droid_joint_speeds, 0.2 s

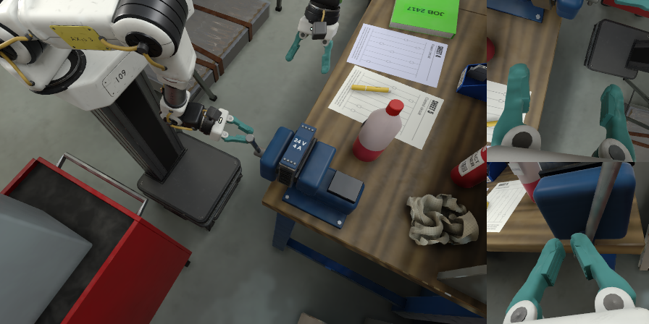R joints -15 75 10 125 6 -92 -8, 416 -27 128, 92 25 -31, 26 -97 -1, 7. L joints 30 41 32 99 2 46 -96, 492 136 269, 0 -37 -93, -100 1 0, 72. Torso joints 862. Camera 632 -351 762, -26 35 -90, 87 49 -6

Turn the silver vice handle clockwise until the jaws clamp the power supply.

[-0.04, 0.19, 0.02, 0.34, 0.03, -0.52, 0.04, 0.47, -0.01, 0.00, 0.00, 0.00, 0.00, 0.00, 0.01, 0.00, 0.000]
